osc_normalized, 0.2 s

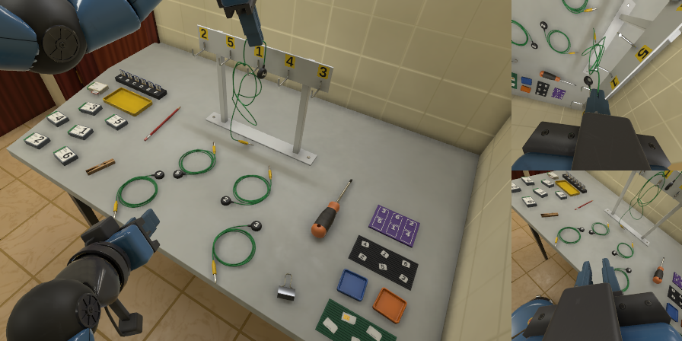R 376 96 974, 67 51 -54, 74 -51 43, 22. L 760 186 1118, 25 -17 -95, 86 50 13, 1. Camera 269 -224 1424, 52 42 -74, 65 -76 2

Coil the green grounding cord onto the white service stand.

[0.000, 0.000, 0.000, 0.000, 0.000, 0.000, 0.53, 0.064, 0.011, -0.005, -0.001, 0.002, -0.007, 1.00]
